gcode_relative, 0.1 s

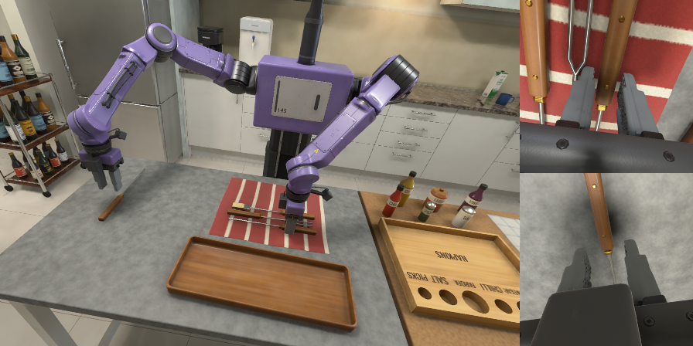R 494 -547 77, 0 1 -100, 5 -100 -1, 38. L 484 19 18, 0 0 -100, 100 0 0, 27. Base. Camera 1047 -55 584, -82 -6 -56, -13 99 10

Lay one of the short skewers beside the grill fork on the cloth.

T1 G91 G1 X0.3 Y0.9 Z-13.7
T2 G91 G1 X-0.2 Y0.6 Z10.1 A0.1 B0.0 C0.5 S31.8
